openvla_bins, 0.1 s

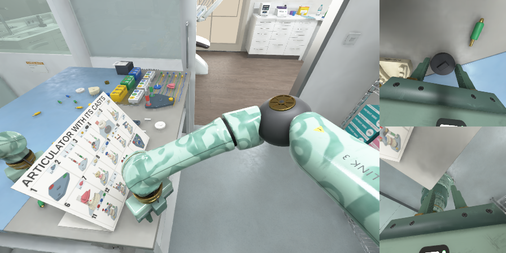R -99 249 478, 0 75 66, 69 -48 54, 40. L -574 214 645, -1 75 67, -63 52 -58, 63. Base. Head 0 42. Camera 605, 0 -74 -67

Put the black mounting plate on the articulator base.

128 128 128 128 128 128 92 129 128 128 128 128 128 113 128 128 128 128 128
